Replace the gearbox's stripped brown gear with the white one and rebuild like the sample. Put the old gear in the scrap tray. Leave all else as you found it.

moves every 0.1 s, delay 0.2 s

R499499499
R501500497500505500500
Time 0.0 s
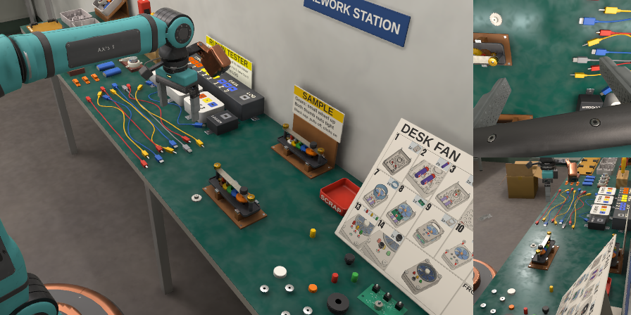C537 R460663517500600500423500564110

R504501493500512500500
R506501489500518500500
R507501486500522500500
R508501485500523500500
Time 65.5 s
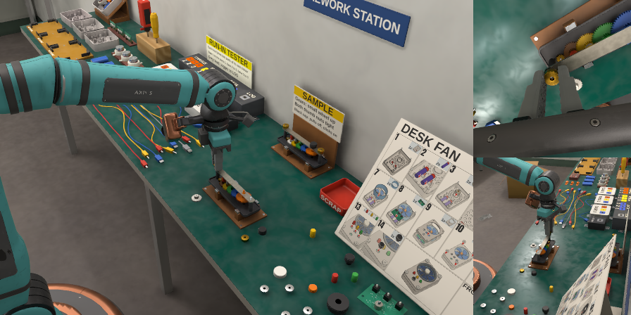C537 R485693497500600500532500405027

hold
R499498499500504500500
R499498499500523500500
R499498499500546500500
R499499500500563500500
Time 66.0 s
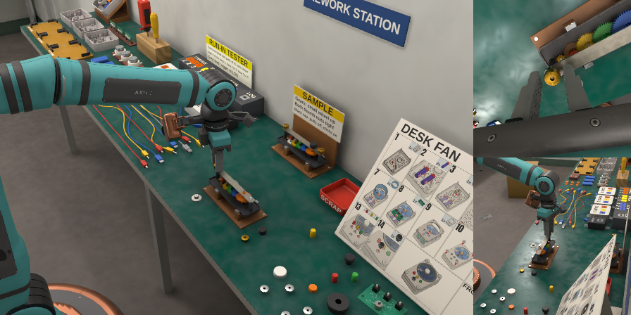C537 R485693497500600500525500403027

R499499500500570500500
R499499500500572500500
R499499500500572500500
R499499500500572500500
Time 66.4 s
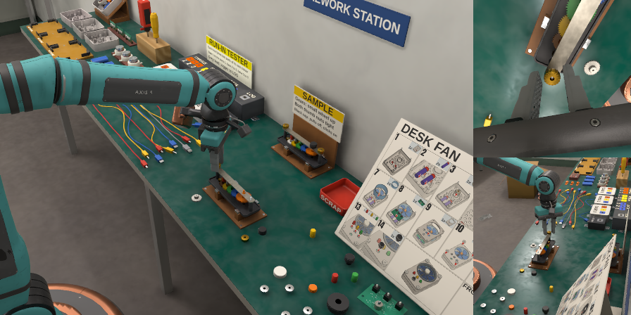C537 R485693497500600500452500412027

R499499500500572500500
R499499499500572499500
R499498499500572499500
R499498500500572499500
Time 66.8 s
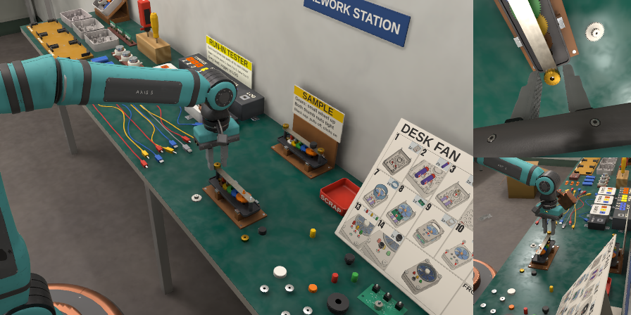C537 R485693497499600500403499477027

R499498500500572499500
R499499500500572500500
R499499500500572500500
R499499500500572500500
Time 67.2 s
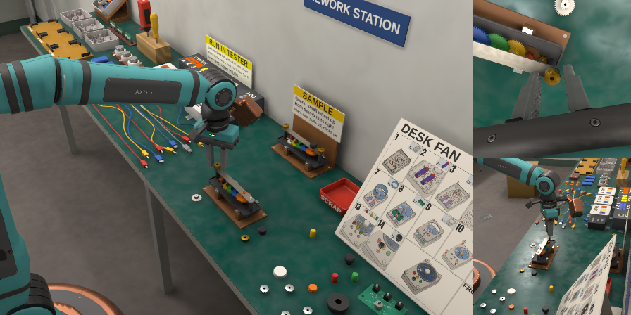C537 R485693497500600500418500557027

R499499500500572499500
R499499500499572499500
R499499499499572500500
R499499500500572500500
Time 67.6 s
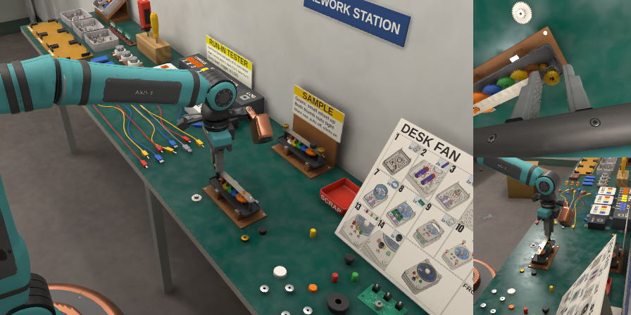C537 R485693497500600500487500599027

R499499500500573500500
R499498500500573500500
R499498499500572500500
R499499499500572500500
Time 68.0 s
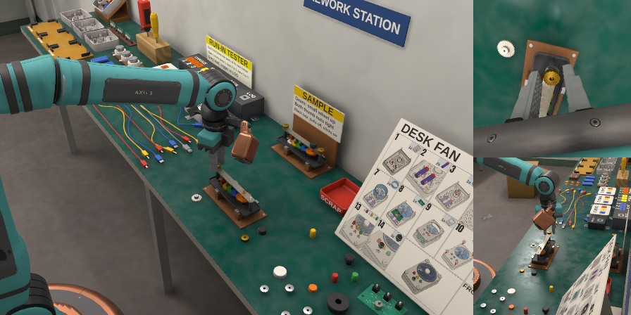C537 R485693497500600500565500576027

R499499499500572500500
R499499500500572501500
R499499500500572501500
R499499500500572501500
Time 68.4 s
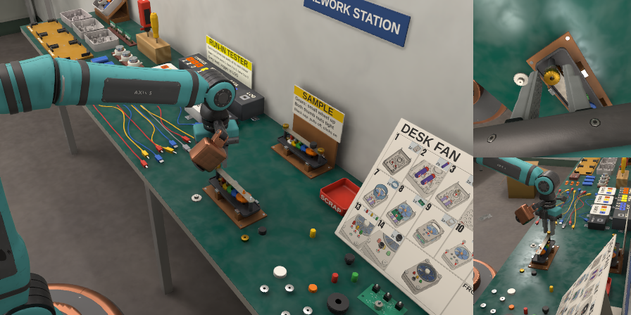C537 R485693497501600500600499502027

R499499500500568500500
R499498500500549500500
hold
hold
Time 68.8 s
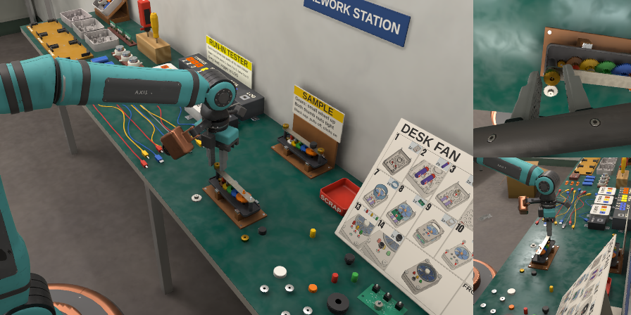C537 R485693497500600500573500432027

R499499499500502500473
hold
hold
hold
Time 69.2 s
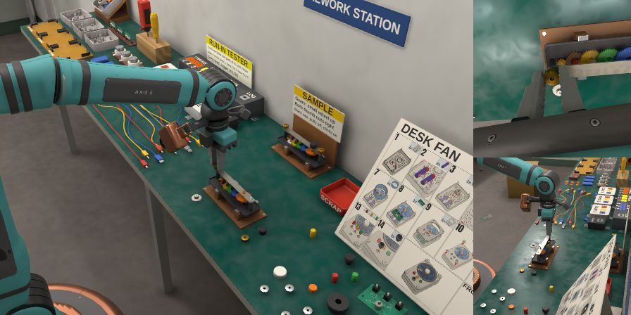C537 R485693497500600500567500426017

R499499500500496500500
R499499500500476500500
R499499500500454500500
R499499500500437500500
R499499500500430500500
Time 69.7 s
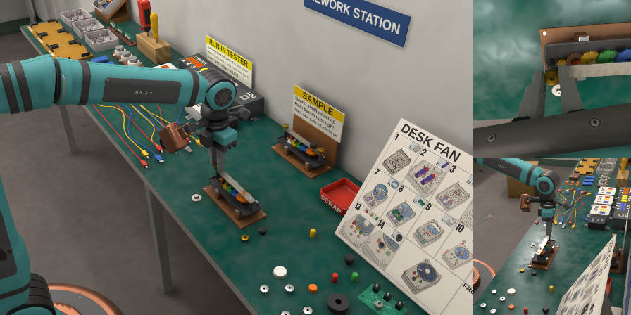C537 R485693497500600500577500436017

R499499499500429500500
R499499499500428500500
R499499499500428500500
R499499499500428500500
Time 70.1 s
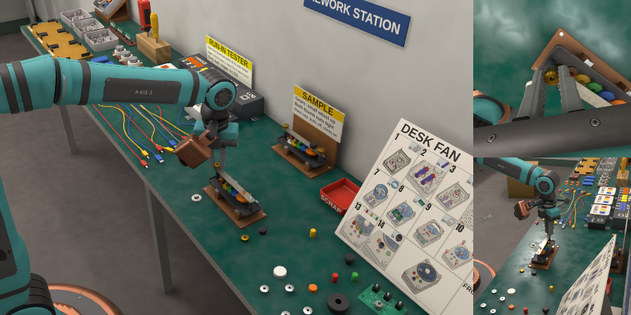C537 R485693497500600500600500510017

R499499500500428500500
R499499500500428500500
R499499500500428500500
R499499500500428500500
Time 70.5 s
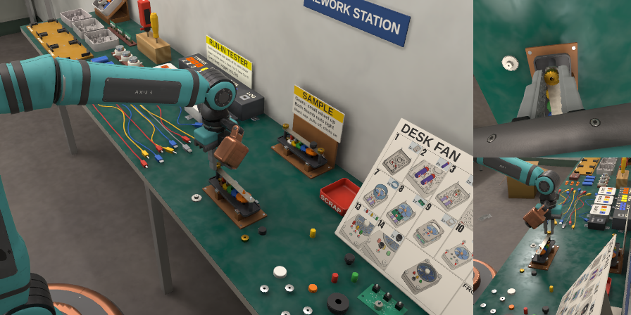C537 R485693497500600500560500580017

R499499500500428500500
R499499500500428500500
R499499500500428500500
R499499500500428500500
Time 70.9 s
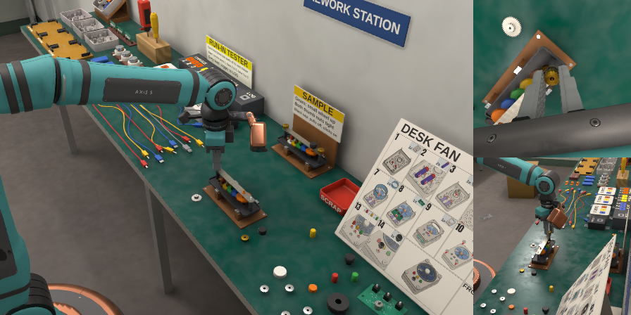C537 R485693497500600500480500598017

R499499500500428500500
R499499500500428500500
R499499500501428500500
R499499500500427500500
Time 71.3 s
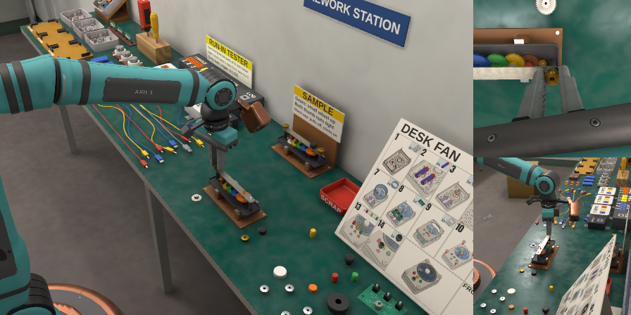C537 R485693497500600500414500551017

R499499500500427500500
R499499500500428500500
R499499500500428500500
R499499500500428500500
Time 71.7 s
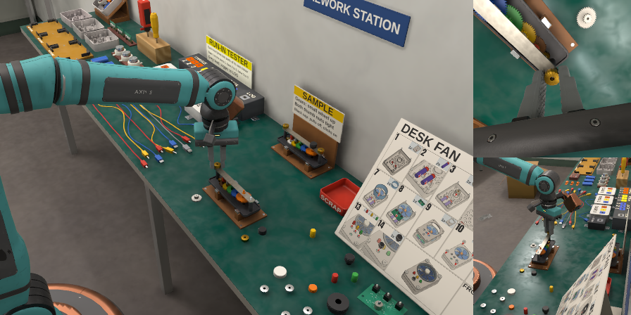C537 R485693497500600500405500470017

R499499500500428501500
R499499500500428501500
R499499500500428500500
R499499500500432500500
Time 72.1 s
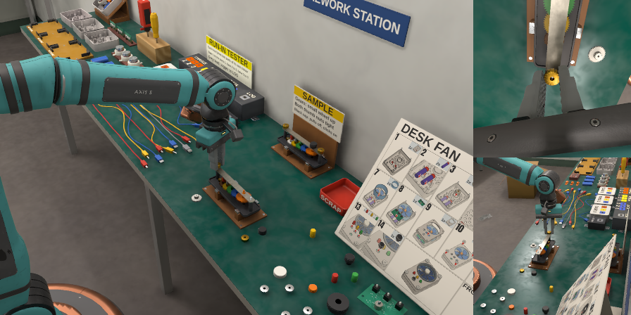C537 R485693497500600500459500409017

R499498500500451500500
R499496500
R499496499500491500500
hold
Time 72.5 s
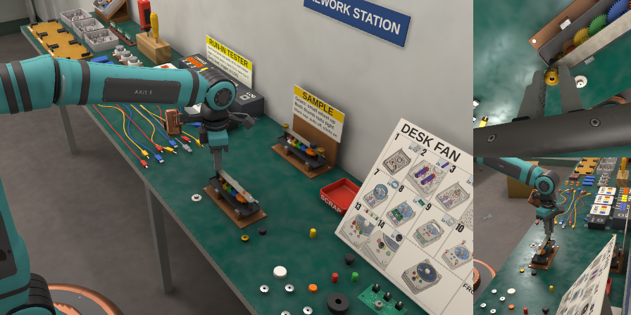C537 R485693497500600500528500404017

hold
R499499500
hold
hold
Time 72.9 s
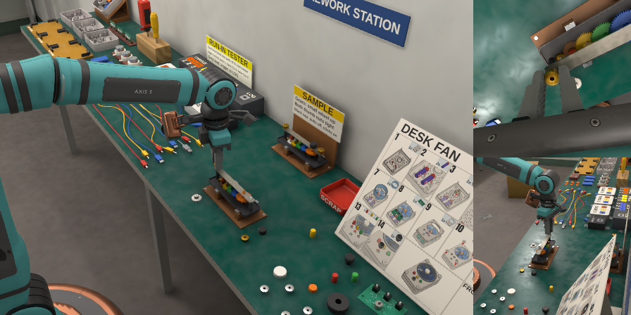C537 R485692497500600500531500405017

R499490500500503500500
R498484502500507500500
R494484507500514500500
R489492513500520500500
R485505518500524500500
R483515521500525500500
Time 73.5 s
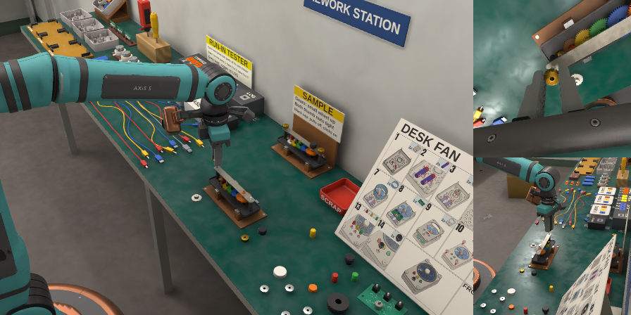C537 R485689498500600500522500402017

R483523521500525500500
R484527521500525500500
R485529520501525500500
R486530518501525500500
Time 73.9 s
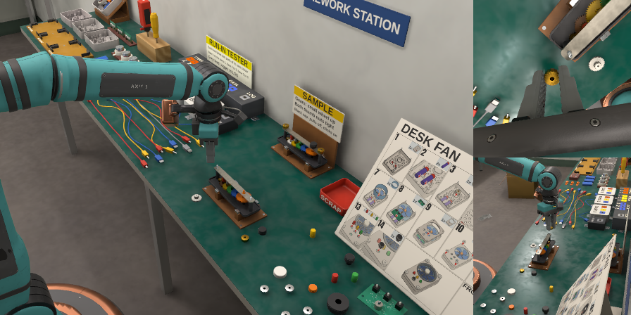C537 R479694505500600499493499400017

R487530517501525500500
R488529514500524500500
R491524511500522500500
R494518506500519500500
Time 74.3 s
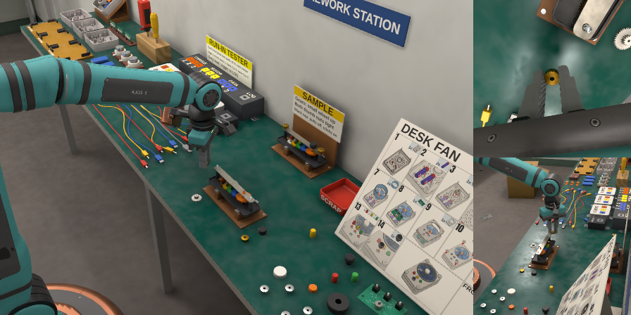C537 R475704511500600500464500407017

R497510502501513500500
R499505500
R499502500
R499500500500501500513
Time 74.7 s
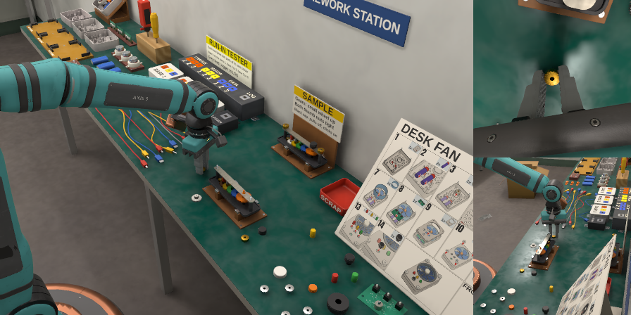C537 R473710513500600500446500416017

hold
hold
hold
hold
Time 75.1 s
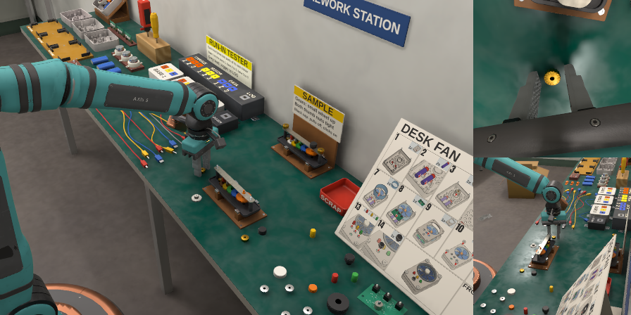C537 R473711513500600500445500417030

hold
R499489499
R501478497
R507463489500503499500
R514456478500507499500
R523458464500512500500
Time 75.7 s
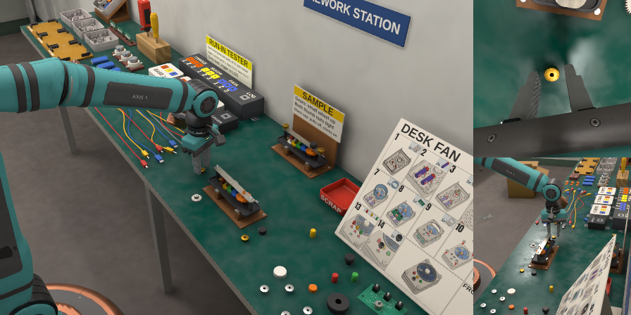C537 R474705512500600500444500417030

R531465454500516500500
R537476447500518500500
R539484444500519500500
R536493447499517500500
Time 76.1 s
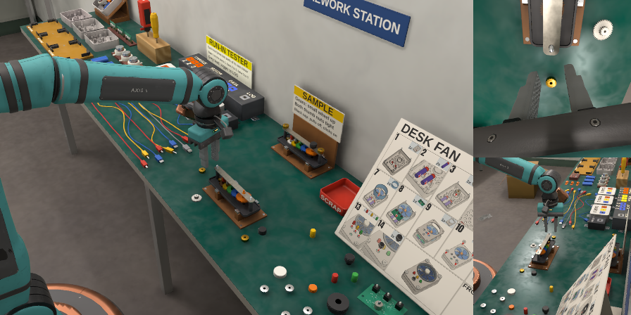C537 R483693499500600501432500427030

R532499453499515500500
R522506465499511499500
R514509478499507499500
R506509489
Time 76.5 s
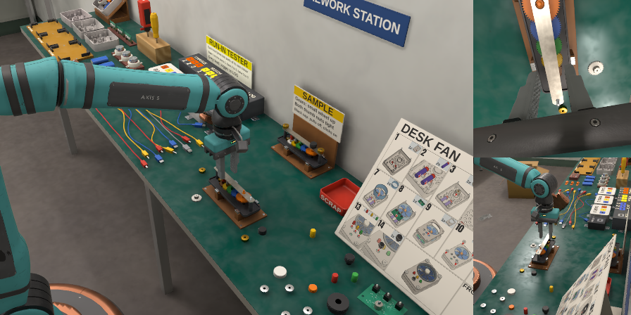C537 R495692483499600501420500440030

R502506496
hold
hold
hold
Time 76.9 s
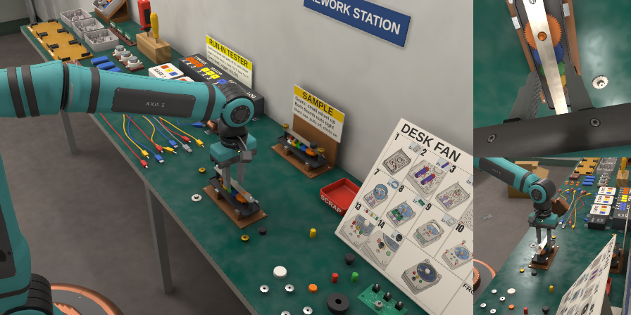C537 R497695481500600500418500443030

R498499500500500500470
hold
hold
R499499500
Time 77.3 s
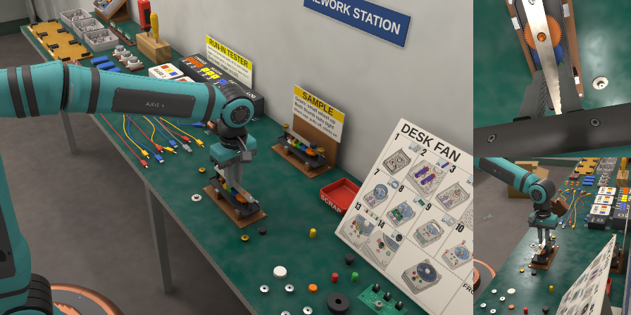C537 R497695480500600500418500443016

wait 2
R499489500
R499480500
R501476502
R505482504
R515497511
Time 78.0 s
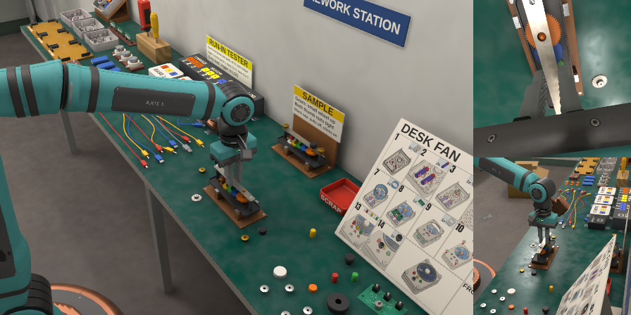C537 R497691481500600500418500443016

R525513517
R534529524
R539539527
R537543526
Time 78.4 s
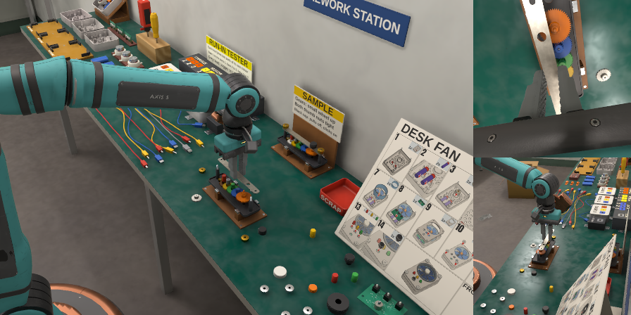C537 R502691484500600500418500443016

R533541522
R522533515
R512524509
R504514504
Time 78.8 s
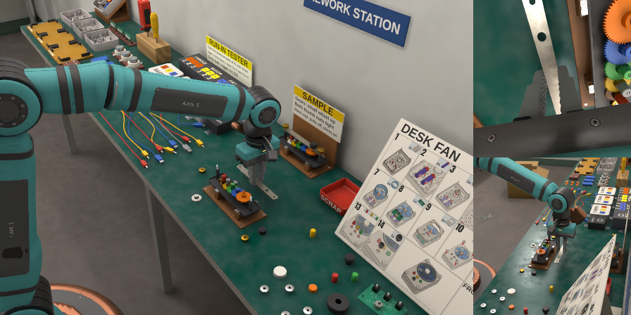C537 R515706493499600500418499443016

R500508501
hold
R499501500500500500513
R499499500
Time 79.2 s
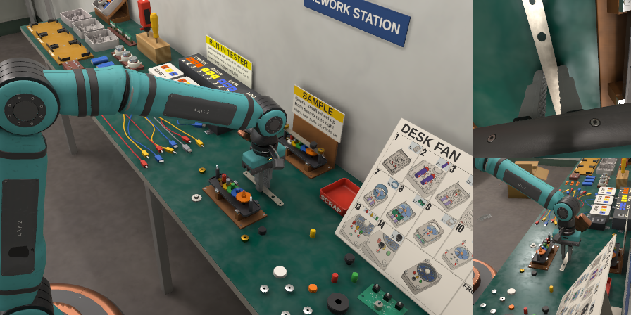C537 R517711495500600500418500443016

hold
hold
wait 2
R498489500500500500495
R496478499
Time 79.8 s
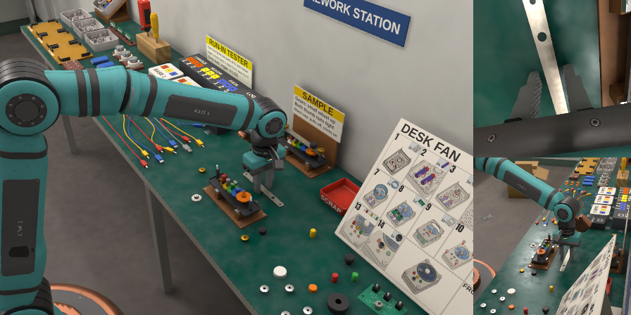C537 R517712495500600500418500443029

R487464498
R476457495
R461456493
R451460491
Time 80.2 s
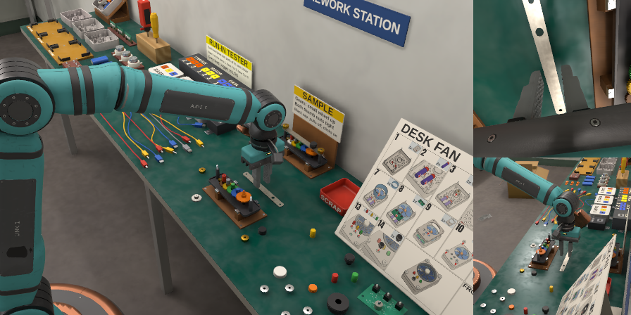C537 R514703494500600500418500443024

R448470491
R451479491
R462487493
R473492494
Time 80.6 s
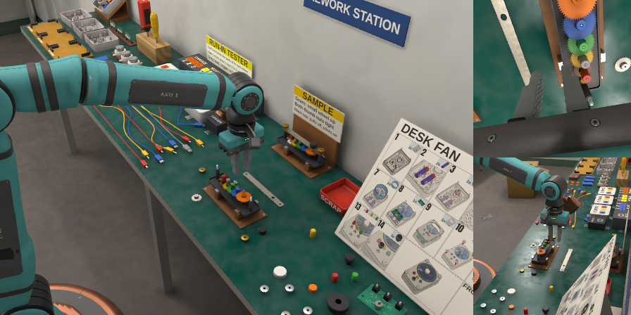C537 R498692491500600500418500443024

R484496497
R491498498
hold
hold
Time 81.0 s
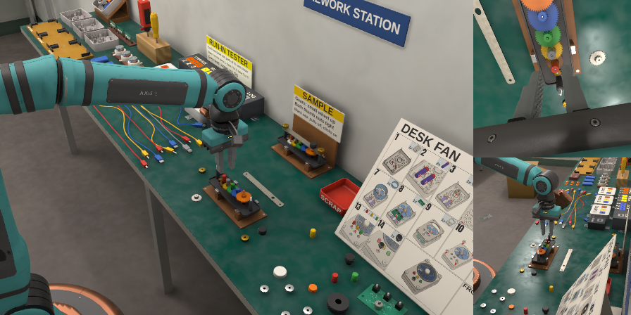C537 R491690489500600500418500443024

hold
R498508501
R497516502
R497521502
R498519501
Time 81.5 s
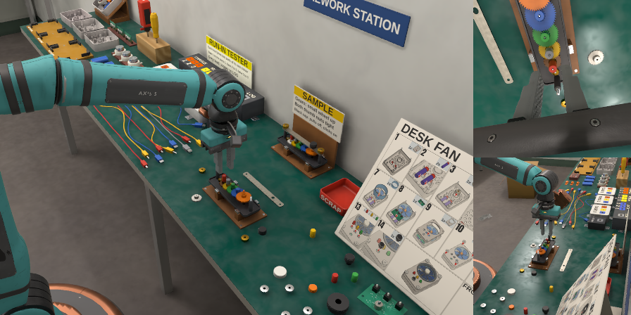C537 R491691489500600500418500443024

R498512500
R499507500
R499503500
hold
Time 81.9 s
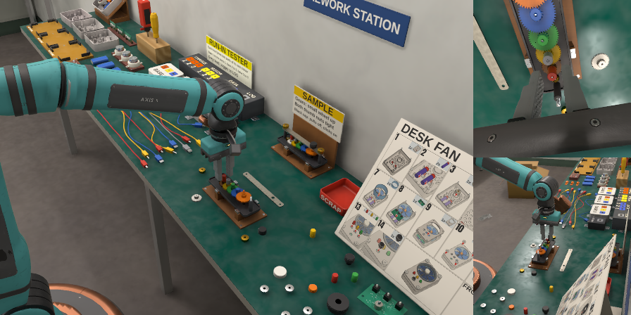C537 R490697490500600500418500443024

hold
R499499499500500500476
hold
hold
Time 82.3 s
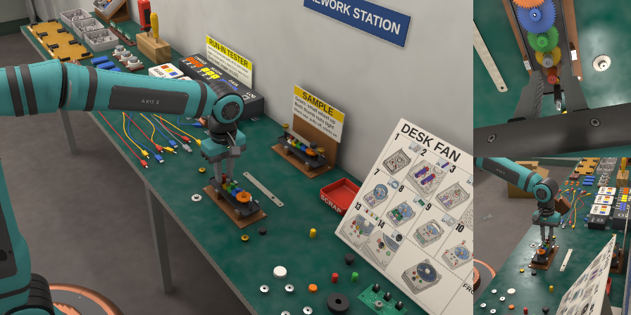C537 R490698490500600500418500443024

hold
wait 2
R499489500
R498479500
R497474500
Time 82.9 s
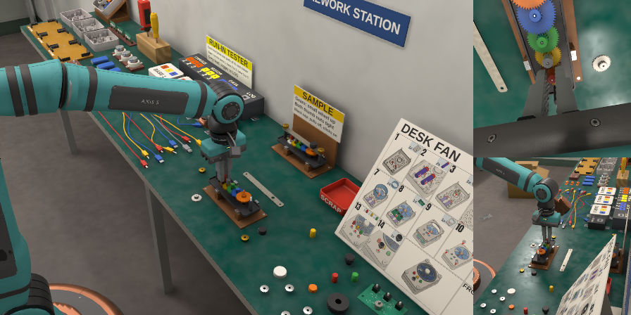C537 R490698490499600500418499443010

R494478500
R484491501
R473506502
R459521503
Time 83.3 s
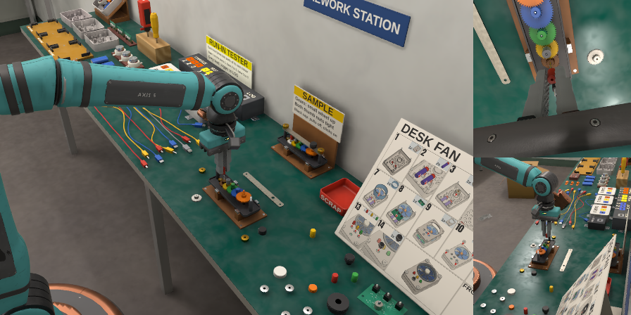C537 R489691490500600500418500443010

R450531504
R449536504
R454535503
R467529502
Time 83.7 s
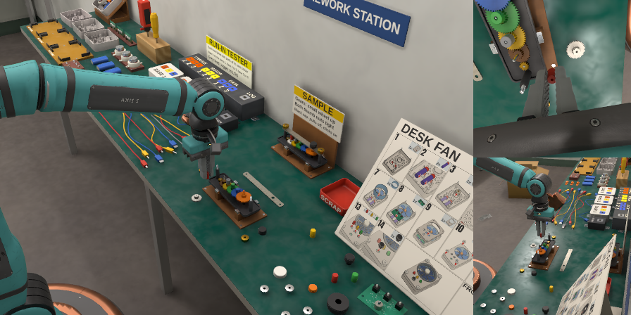C537 R474700491500600499418500443010

R479522501
R489514501
R495508500
hold
